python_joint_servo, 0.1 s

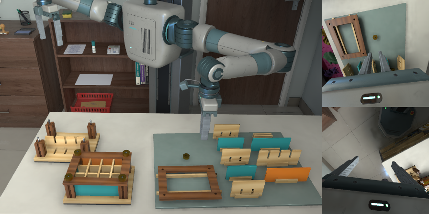R joints 119 54 -89 122 -63 102 -110, 453 -270 311, 0 0 -100, 0 100 0, 128. L joints 84 93 -78 117 -87 95 -26, 403 561 132, 0 -1 -100, -76 -65 1, 26. Torso joints 600. Base. Camera 1204 1005 801, -66 -53 -52, -63 77 1
right.servo_j([2.069, 0.948, -1.547, 2.122, -1.092, 1.774, -1.914])
right.gripper.move(0.128)
left.servo_j([1.468, 1.621, -1.366, 2.038, -1.515, 1.656, -0.446])
left.gripper.move(0.026)
torso.move(0.600)
base.move(0.000, 0.000, 0.000)

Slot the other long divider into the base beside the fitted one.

left.servo_j([1.460, 1.740, -1.371, 1.989, -1.519, 1.647, -0.605])
